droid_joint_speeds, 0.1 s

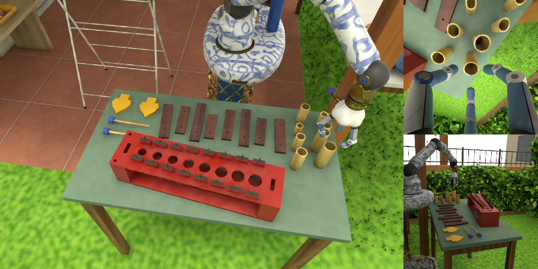R joints -38 45 5 80 -4 56 -46, 475 358 172, -1 -1 -100, 0 100 -1, 55, tips 0 -36 147, 31 18 147, -31 18 147. Torso joints 588. Base. Camera 1091 16 901, -60 -9 -79, -15 99 0

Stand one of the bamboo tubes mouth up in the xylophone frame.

[-0.01, 0.10, 0.00, 0.00, -0.01, -0.11, 0.01, 0.61, 0.000, 0.000, 0.000, 0.000, 0.000, 0.000, 0.000, 0.000, 0.000, 0.000, 0.000, 0.000, 0.00]
